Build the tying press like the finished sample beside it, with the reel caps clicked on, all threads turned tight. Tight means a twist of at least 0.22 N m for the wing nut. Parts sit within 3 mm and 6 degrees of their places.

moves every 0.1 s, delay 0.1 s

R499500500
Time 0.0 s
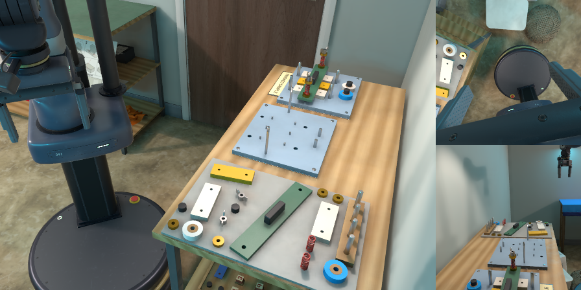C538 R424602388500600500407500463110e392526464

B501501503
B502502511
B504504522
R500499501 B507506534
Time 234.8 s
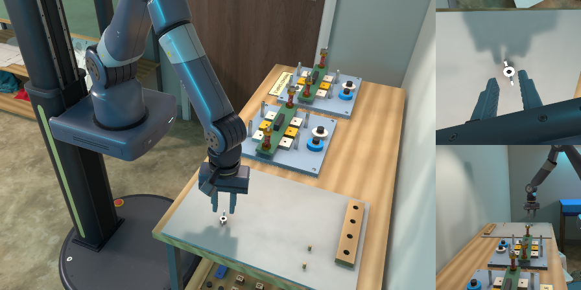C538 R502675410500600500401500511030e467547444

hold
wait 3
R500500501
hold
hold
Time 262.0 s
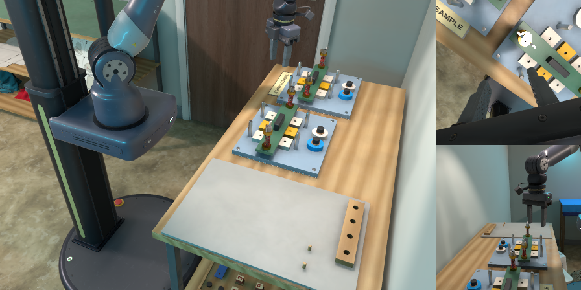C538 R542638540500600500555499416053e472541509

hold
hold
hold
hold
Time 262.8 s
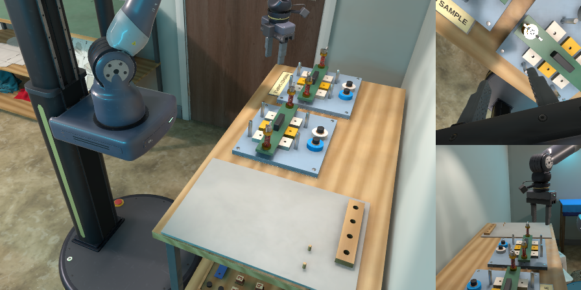C538 R541638540500600500555500416053e472540509

hold
hold
hold
hold
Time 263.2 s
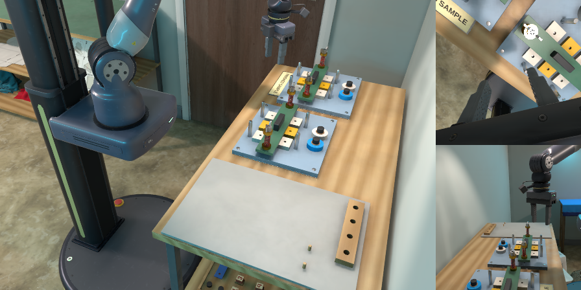C538 R541638540500600500555500416053e472540509

done
